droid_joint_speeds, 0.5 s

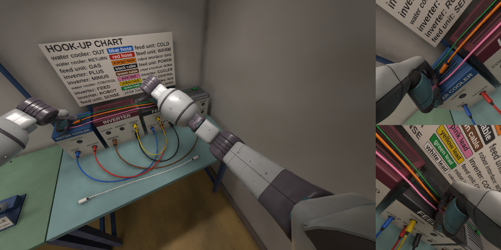R joints 63 6 -44 74 7 -78 20, 886 16 213, 15 -27 -95, 97 24 9, 2, tips 24 41 133, 27 72 136, 9 55 81. L joints 62 61 -55 95 32 -70 41, 758 517 212, 1 31 -95, -98 -21 -8, 1, tips 23 -42 132, 27 -73 135, 9 -54 82. Torso joints 552. Base. Camera 131 -17 736, 70 -15 -69, -21 -98 0

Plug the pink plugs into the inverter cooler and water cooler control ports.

[0.05, 0.05, 0.01, 0.19, 0.07, -0.19, -0.01, 1.00, 0.000, 0.000, 0.000, 0.000, 0.000, 0.000, 0.000, 0.002, -0.003, 0.04, 0.08, 0.04, 0.16, 0.07, -0.11, -0.01, 1.00, 0.000, 0.000, 0.000, 0.000, 0.002, -0.001, 0.000, -0.004, -0.006, 0.000, 0.000, 0.000, 0.000]
